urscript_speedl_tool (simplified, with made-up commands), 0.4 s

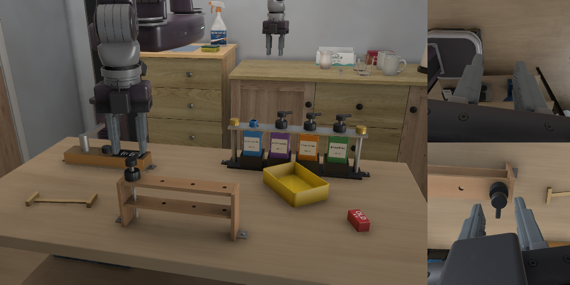R -166 280 680, 0 100 0, -100 0 -1, 40. L 244 251 1582, 0 100 0, 90 0 -43, 39. Base. Camera 453, -1 38 93, 100 2 0

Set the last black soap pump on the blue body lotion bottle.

right: speedl(in_tool([0.002, 0.001, 0.076, 0.00, 0.02, 0.02]), a=5)
right: rq_move(146)
left: speedl(in_tool([0.000, 0.000, 0.000, 0.00, 0.00, 0.00]), a=5)
left: rq_move(151)
set_base([0.000, 0.000, 0.000])
